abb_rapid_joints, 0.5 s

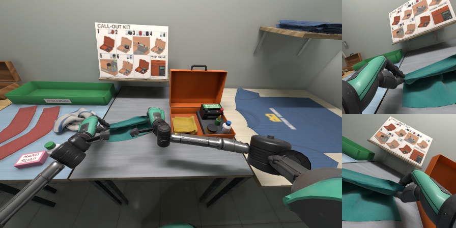R joints 56 36 -74 106 -18 -63 95, 613 -54 853, 59 15 -79, 81 -13 58, 0, tips 15 39 125, 24 48 125, 7 51 126, -11 43 56, -22 42 51. L joints 25 43 -35 114 -8 -45 76, 599 154 860, 55 -27 -79, -83 -19 -52, 0, tips 13 -38 125, 24 -46 124, 6 -49 125, -10 -43 56, -22 -42 51. Torso joints 221. Base. Head -16 33. Camera 164 -25 1278, 71 -23 -66, -27 -96 4
T_ROB_R: MoveAbsJ [56.2,36.3,-74.0,105.9,-17.5,-63.4,95.0], vmax, fine, tool0;
T_ROB_R: g_MoveTo 0.0;
T_ROB_R: Set_thumb [14.6,39.0,124.9];
T_ROB_R: Set_index [24.5,48.1,124.8];
T_ROB_R: Set_middle [7.4,50.6,126.2];
T_ROB_R: Set_ring [-10.6,43.3,55.6];
T_ROB_R: Set_little [-22.1,41.7,50.9];
T_ROB_L: MoveAbsJ [25.1,43.0,-35.4,114.5,-8.3,-44.8,76.2], vmax, fine, tool0;
T_ROB_L: g_MoveTo 0.0;
T_ROB_L: Set_thumb [13.2,-38.0,124.9];
T_ROB_L: Set_index [23.6,-46.4,124.4];
T_ROB_L: Set_middle [5.6,-49.2,124.7];
T_ROB_L: Set_ring [-10.5,-43.1,55.6];
T_ROB_L: Set_little [-22.0,-41.9,50.9];
Set_torso [220.7];
Set_base [0.0,0.0,0.0];
Set_head [-16.0,32.7];

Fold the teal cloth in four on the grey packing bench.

T_ROB_R: MoveAbsJ [52.0,37.0,-76.0,105.3,-28.3,-61.9,99.9], vmax, fine, tool0;
T_ROB_R: Set_thumb [16.7,55.4,119.0];
T_ROB_R: Set_index [21.5,40.6,121.6];
T_ROB_R: Set_middle [5.6,41.4,121.2];
T_ROB_R: Set_ring [-10.8,43.6,55.4];
T_ROB_R: Set_little [-21.6,41.6,50.9];
T_ROB_L: MoveAbsJ [12.5,36.2,-35.0,117.3,-36.5,-50.0,89.0], vmax, fine, tool0;
T_ROB_L: Set_thumb [16.9,-58.4,117.3];
T_ROB_L: Set_index [20.7,-38.7,121.5];
T_ROB_L: Set_middle [5.3,-42.5,121.2];
T_ROB_L: Set_ring [-10.7,-42.8,55.6];
T_ROB_L: Set_little [-21.3,-41.2,51.2];
Set_base [0.0,0.1,0.0];
Set_head [-16.0,32.6];
